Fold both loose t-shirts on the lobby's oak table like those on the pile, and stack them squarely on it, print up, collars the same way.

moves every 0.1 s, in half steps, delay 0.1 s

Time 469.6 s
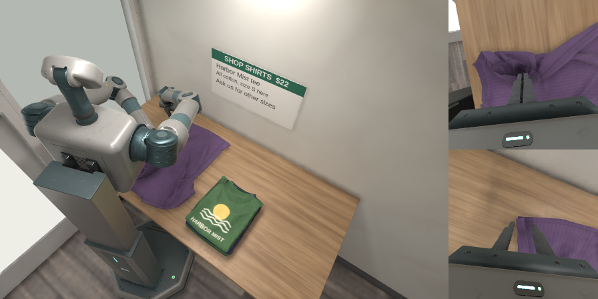C551 R425819571506597524593504464049e464715490 L405806470478596516557500582004e365716518

R495540493498496488500
R495538491498496490500
R497530493499498492500
R498522494500498494500
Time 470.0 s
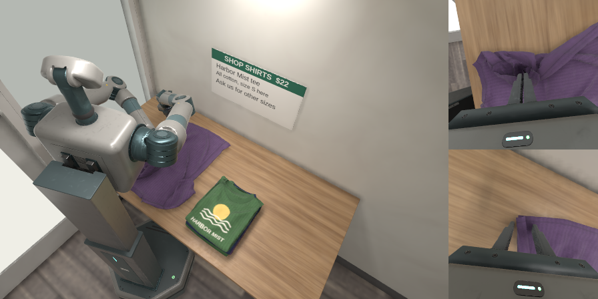C551 R424825570511597523594497466049e456720490 L405806470478596516557500582004e365716518

hold
R499504496501498497496
R497500497
R493498498500500500493
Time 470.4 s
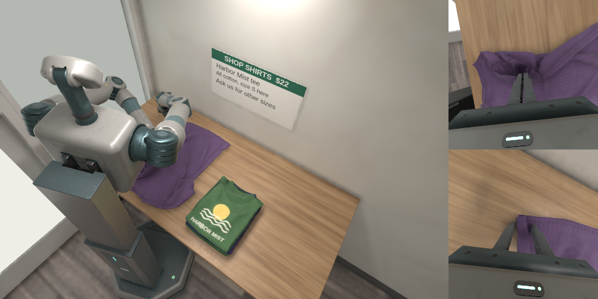C551 R424828570513596523594495467045e452722489 L405806470478596516557500582004e365716518

R489498500
R489498500500500500490
R491498499500500500490
R491500499500500500497
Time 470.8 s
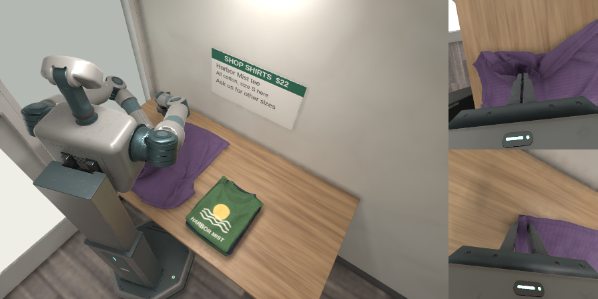C551 R423828571513596523594495467029e450722489 L405806470478596516557500582004e365716518

R493500498
R491500499500500500493
R491500499
R491500499500500500494 L499500498
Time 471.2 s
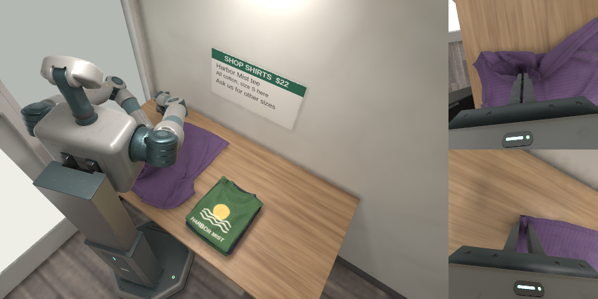C551 R421828571513597522594495466021e447723488 L405806470478596516557500582004e365716518

R491500499
R491500499502500499495
R491500499
R491500499501500502494
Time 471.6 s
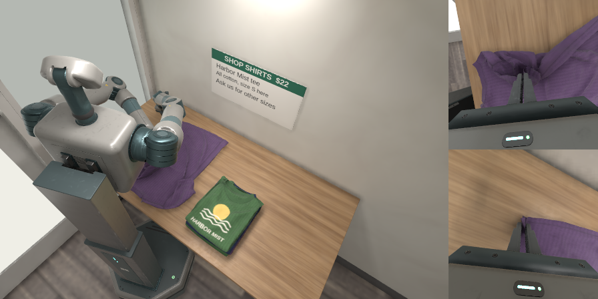C551 R420827572514597522594494466011e444723488 L405806470478596516557500582004e365716518

R493500498501500502494
R495502498
hold
hold
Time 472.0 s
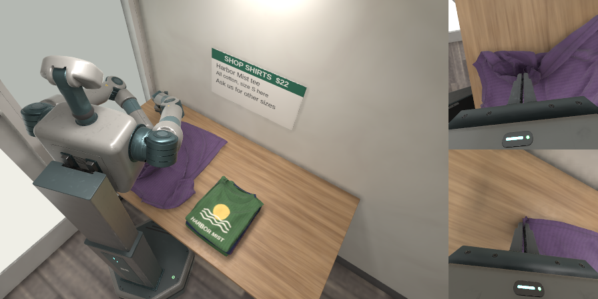C551 R419827572514596523594495466005e443723488 L405806470478596516557500582004e365716518

R498502494500500500490
hold
hold
hold
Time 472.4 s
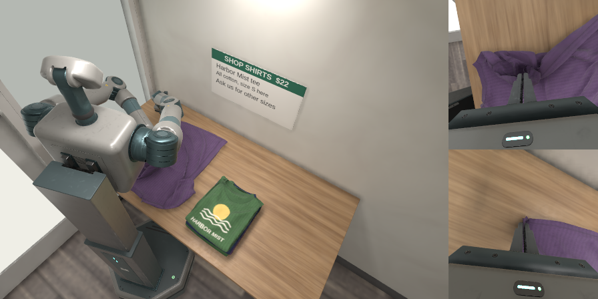C551 R419827572514596523594494466004e442723488 L405806470478596516557500582004e365716518

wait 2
R499494496503500501500 L496494501
R500488500505500502500 L491490504
R501476504508502503500 L483482511501500502500
R505464507510502503500 L475476514
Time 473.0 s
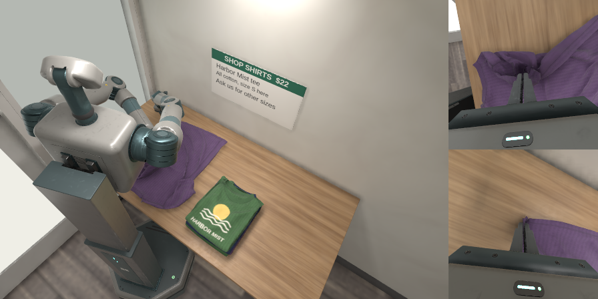C551 R418827572514596523594495466004e443723488 L404806470478596516557500582004e365715518

R505458507510502505500 L468468518501500504500
R507458508512502504500 L462464523502500506500
R508462510512504504500 L457462529504500505500
R511468511510504505500 L456464530504500505500
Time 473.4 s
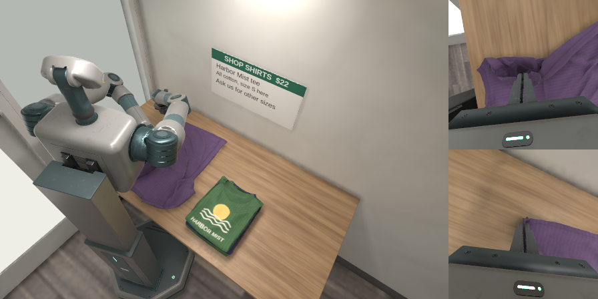C551 R419823574512595528594498465004e452719490 L400802473477596516557500582004e361712520

R514470514510506505500 L454466530504500505500
R517472517511506507500 L454470530
R519472523513506506500 L454474530502500506500
R522472524514506508500 L452480531502500506500
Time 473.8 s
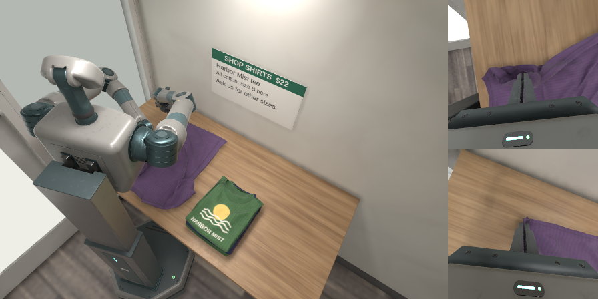C551 R421817576511593534593503462004e458715491 L392796478474595518557500582004e355706523

R523474526515506507500 L449482534505500507500
R525476527515508507500 L443484536
R525478527513508506500 L441484542505500507500e442464516
R525478527513508506500 L441484542505500507500e441464514
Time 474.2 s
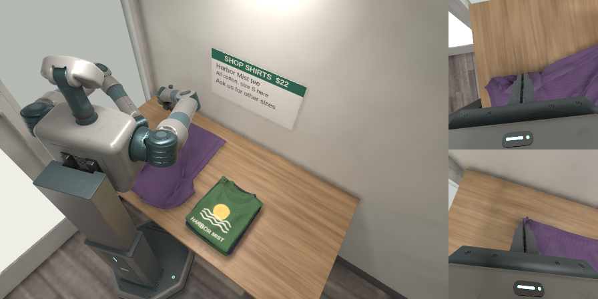C551 R425814581509591541591510459004e463713491 L384793484472594520557500582004e347702526

R524478525512506504500 L442486539505500507500e442468511
R524480523512506504500 L444488538e441470507
R518482519510506505500 L449490534504500505500
R517486517510506503500 L456490530504500505500
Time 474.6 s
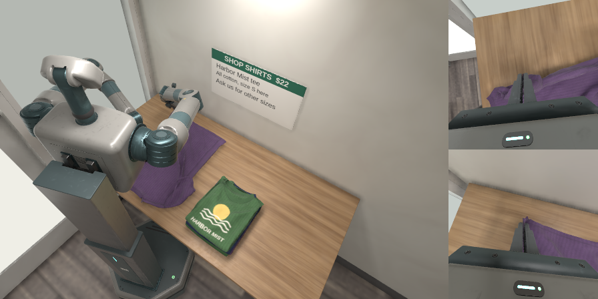C551 R428811586508588546589515457004e466712491 L375791491469592522557500582004e338697527

R513488512 L466492523
R509492507505502502500 L476494515
R508494503
hold
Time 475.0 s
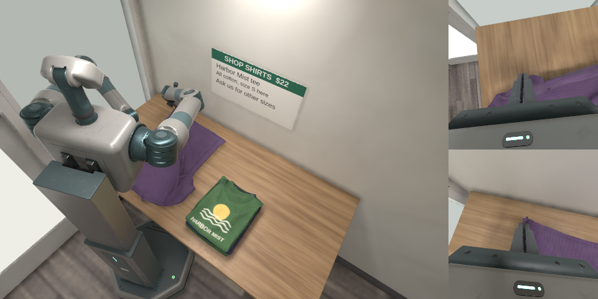C551 R431809588508587549588518455004e468712491 L369790495467592523557500582004e331694528

hold
hold
hold
hold
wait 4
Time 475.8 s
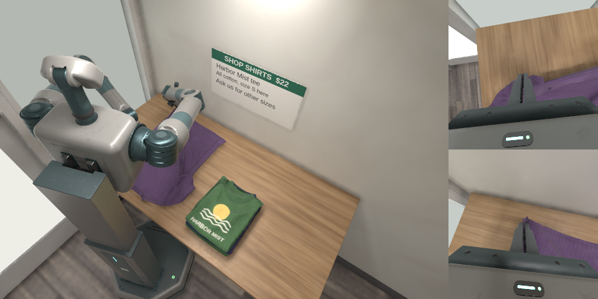C551 R431809589507586550588518455004e468712491 L368790496467591523557500582004e330694528

hold
R499498496 L497502499
R499502496 L493506503501500502500
R500508494 L486516508501500504500
R500514494 L481522512504500505500
R501518491 L476530515505500507500
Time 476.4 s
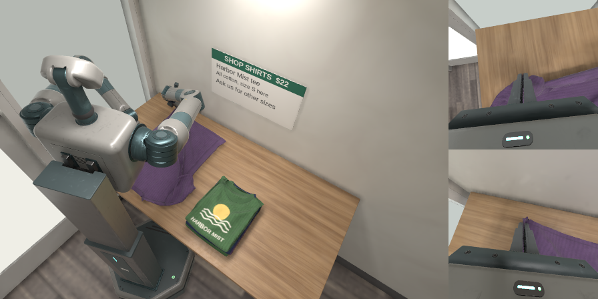C551 R431810588507586550588518455004e468712491 L367792497466591524557500582004e330694528

R499520492 L472534517505500507500
R498522490 L470538518505500507500
R498524490 L468538518507500506500
R501522491 L473536519507500506500
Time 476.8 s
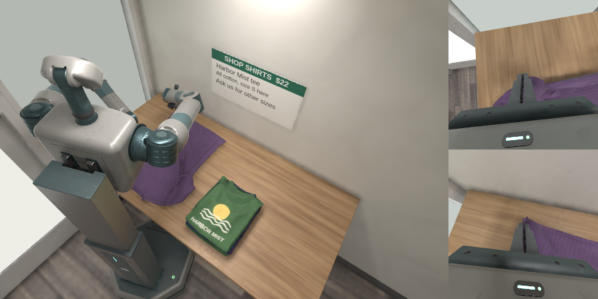C551 R431813588507586550588518455004e467715490 L363797500463589525557500582004e328698527

R501518491 L474532516505500507500
R502514493 L481526512504500505500
R500510494 L486518508
hold
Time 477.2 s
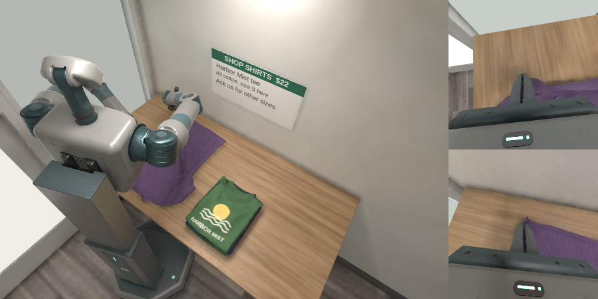C551 R431817587507586550588518455004e466717490 L358803503460587528557500582004e327701526

L496504501501500502500
hold
hold
hold
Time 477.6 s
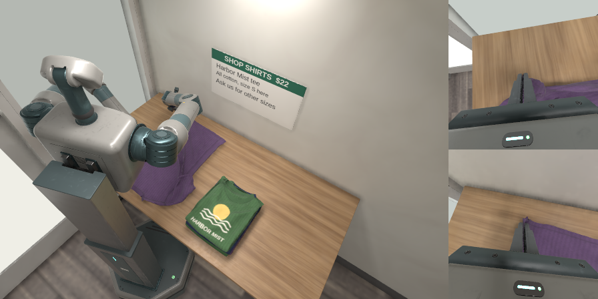C551 R430817587507586550588518455004e465718489 L357804503459587528557500582004e326702526

hold
hold
L500498496
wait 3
R505494496 L507490491
R509488495501500502500 L515484484499500498500
R514482492 L527472475
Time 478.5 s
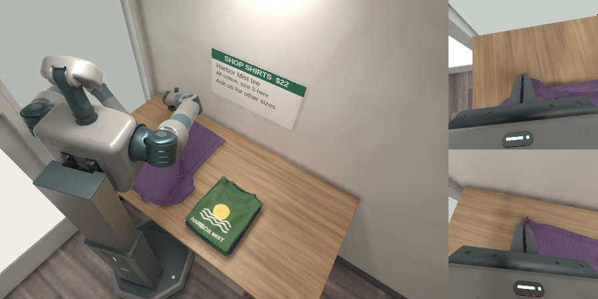C551 R431817587507586550588518455004e465718489 L357804503459587528557500582004e327702526

R520476490500498504500 L537466467499500496500e534486504
R524474489500498506500 L543462462497500497500
R527474488500498506500 L547464459497500497500
R528478483500498506500 L547470461497500497500
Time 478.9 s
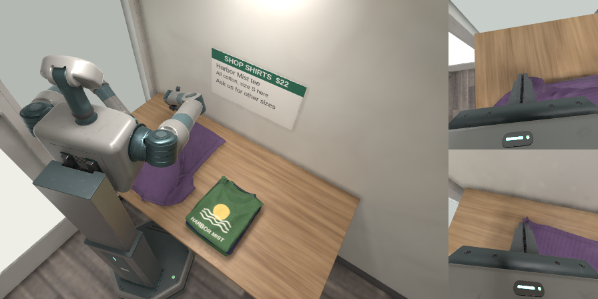C551 R433815586506586550588520456004e471715489 L362799499461588528557500582004e331700527

R527482481500498506500 L548476463
R528484479 L548482463497500497500
R529486476502498506500 L548486463
R531488475502500506500 L550488462499500496500
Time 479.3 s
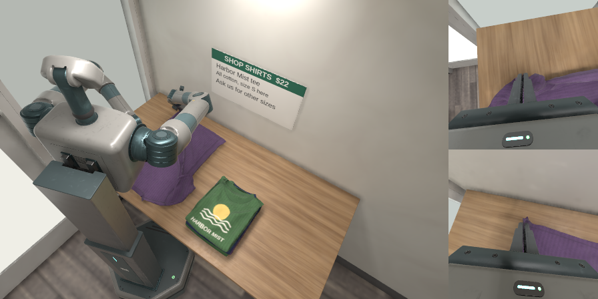C551 R437812584502586550587523457004e479713488 L370795493462589526557500582004e339701527

R531490475503500507500 L550492462499500496500
R529494476 L552496461498500494500
R528498477500500506500 L550502462
R528502477500500506500 L550508462497500497500
